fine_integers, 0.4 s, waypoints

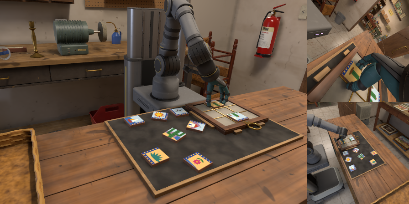R 382 17 40, 10 0 -100, 0 100 0, 52, tips 11 7 105, 17 71 105, 3 71 105. Base. Camera 927 -573 372, -79 46 -41, 49 87 5
38225,1701,4039,50,30447,-63,5159,1115,661,10450,1738,7061,10527,311,7099,10501,0,0,0

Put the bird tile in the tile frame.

38199,1284,5845,752,30579,-39,6049,1215,261,10450,1738,7561,10527,311,7599,10501,22,15,-2
